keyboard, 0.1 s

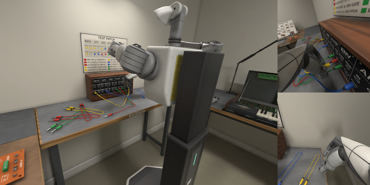R 251 117 1340, -25 97 -6, -22 0 98, 5, tips 17 35 122, 18 67 124, 7 46 80, -11 43 71. L -104 318 1156, -24 93 27, 76 0 65, 0, tips 18 -40 123, 19 -63 125, 7 -49 68, -11 -47 60. Base. Camera 451, 2 32 95, 100 -6 0

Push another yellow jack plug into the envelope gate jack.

L> a1 r1 w2 q1
